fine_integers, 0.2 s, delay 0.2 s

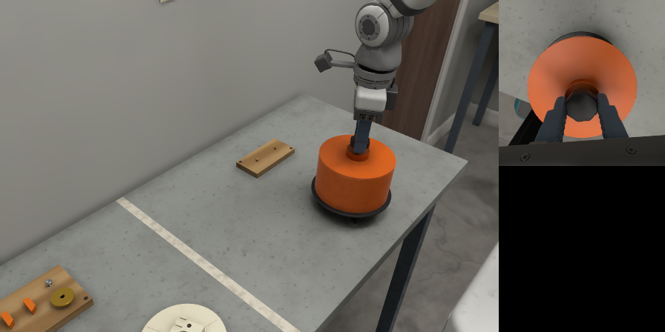R 449 -54 159, 1 0 -100, 51 -86 0, 34. Base. Camera 126 614 632, 53 -59 -60, -74 -68 1
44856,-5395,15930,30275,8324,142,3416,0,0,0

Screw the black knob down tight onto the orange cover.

44865,-5392,15910,30609,-7185,165,2603,-9,0,0
